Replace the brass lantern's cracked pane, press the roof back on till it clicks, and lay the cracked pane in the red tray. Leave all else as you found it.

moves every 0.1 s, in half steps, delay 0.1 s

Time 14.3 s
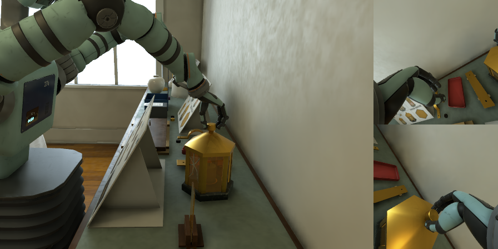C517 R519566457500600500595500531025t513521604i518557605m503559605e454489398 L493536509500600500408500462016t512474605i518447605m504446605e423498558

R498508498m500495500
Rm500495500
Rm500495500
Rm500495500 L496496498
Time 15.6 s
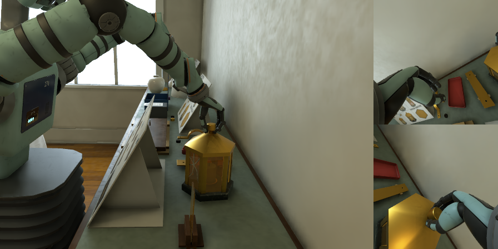C517 R519569457500600500595500530014t513523604i518552605m504548605e455490398 L493536510500600500408500462016t512474605i518447605m504446605e423498558

Rt502524492i499485495m500491496
R498486498
R498468498
R496456498
R496454498
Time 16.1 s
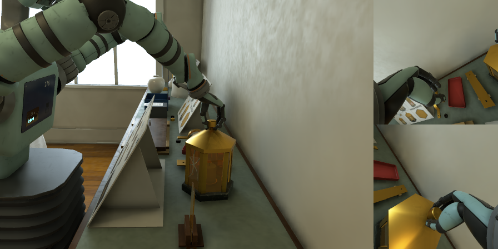C517 R519565457500600500595500530014t513524604i519552605m503547605e454489397 L493536510500600500408500462016t512474605i518447605m504446605e423498558

R496464498
hold
hold
hold
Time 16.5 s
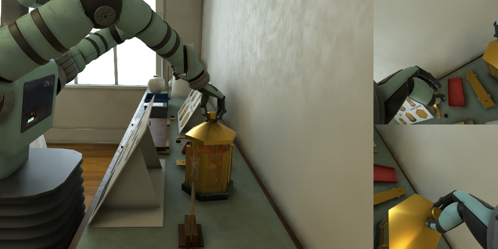C517 R519559457500600500595500530014t513524604i519552605m503547605e453487396 L493536510500600500408500462016t512474605i518447605m504446605e423498558

R503494482t502521493i498487495
R511494461t502518494i498488496m501493497
R521496435t502517495i499489496
R530496414t501516496i500490497m501494498e510510441
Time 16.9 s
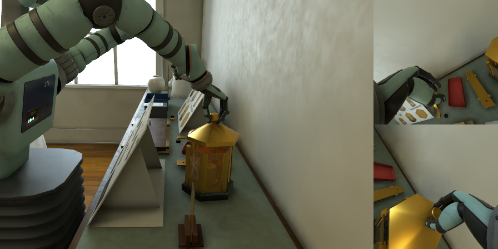C517 R521559452500600500595500530014t513523604i517552605m503547605e454487392 L493536510500600500408500462016t512474605i518447605m504446605e423498558

R537494400t500515496i500491497e509514432
R538496394m501495498e511522431
R538500396t501515496i499492498e509528432
R535504402e507532436
